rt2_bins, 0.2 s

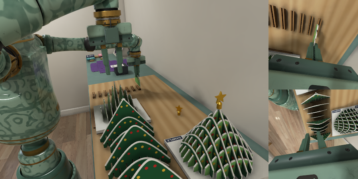R 404 -360 338, -1 1 -100, 100 3 -1, 24. L 615 219 121, 0 0 -100, 100 0 0, 2. Base. Camera 348 -852 472, 20 90 -38, 97 -25 -8

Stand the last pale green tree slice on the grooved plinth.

0 128 128 128 128 128 128 200 116 92 137 126 129 128 254 128 128 128
